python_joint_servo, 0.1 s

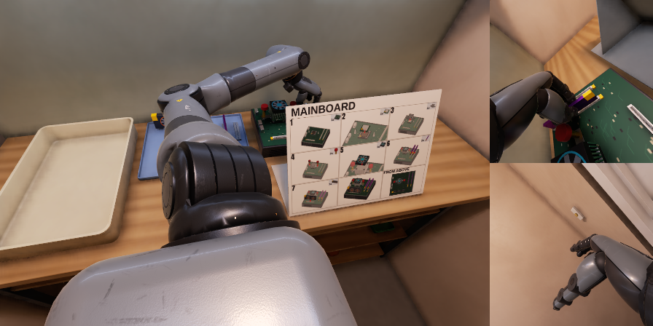R joints -3 30 35 138 -134 53 -93, 510 -300 405, 79 61 -4, 61 -79 8, 96, tips 17 -13 122, 29 106 123, 6 107 125, -18 107 121. L joints -24 70 29 83 90 -57 -31, 407 693 91, 5 2 -100, -100 4 -5, 0, tips 16 -39 122, 24 -56 125, 6 -56 124, -14 -43 56. Torso joints 647. Head 79 49. Camera 61 72 580, 13 65 -75, 98 -19 0
right.servo_j([-0.056, 0.528, 0.612, 2.404, -2.347, 0.922, -1.632])
right.gripper.move(0.096)
right.move_thumb(0.017, -0.013, 0.122)
right.move_index(0.029, 0.106, 0.123)
right.move_middle(0.006, 0.107, 0.125)
right.move_ring(-0.018, 0.107, 0.121)
left.servo_j([-0.422, 1.214, 0.512, 1.447, 1.579, -0.997, -0.545])
left.gripper.move(0.000)
left.move_thumb(0.016, -0.039, 0.122)
left.move_index(0.024, -0.056, 0.125)
left.move_middle(0.006, -0.056, 0.124)
left.move_ring(-0.014, -0.043, 0.056)
torso.move(0.647)
head.move(1.377, 0.855)

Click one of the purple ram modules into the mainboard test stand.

right.servo_j([-0.037, 0.532, 0.595, 2.402, -2.370, 0.935, -1.620])
left.servo_j([-0.384, 1.210, 0.471, 1.408, 1.583, -0.995, -0.563])
left.move_thumb(0.022, -0.072, 0.105)
left.move_index(0.022, -0.037, 0.116)
left.move_middle(0.006, -0.038, 0.114)
left.move_ring(-0.013, -0.043, 0.056)
torso.move(0.646)
head.move(1.374, 0.856)
